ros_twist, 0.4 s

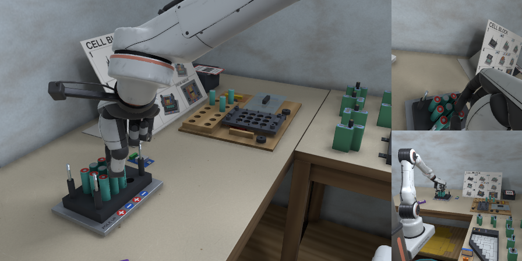R 650 82 89, 10 8 -99, 77 -64 3, 2, tips 25 50 155, 26 82 157, 10 64 89, -14 60 80, -31 59 72. Base. Camera 173 497 469, 51 -74 -44, -83 -56 0

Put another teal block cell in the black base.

twist: {linear: {x: 0.000, y: 0.001, z: -0.024}, angular: {x: 0.00, y: 0.00, z: 0.00}}
gripper: {position: 0.000}
thumb: {thumb_x: 0.000, thumb_y: 0.000, thumb_z: 0.000}
index: {index_x: 0.000, index_y: 0.000, index_z: 0.000}
middle: {middle_x: 0.000, middle_y: 0.000, middle_z: 0.000}
ring: {ring_x: 0.000, ring_y: 0.000, ring_z: 0.000}
little: {little_x: 0.000, little_y: 0.000, little_z: 0.000}
cmd_vel: {linear: {x: 0.000, y: 0.000}, angular: {z: 0.000}}
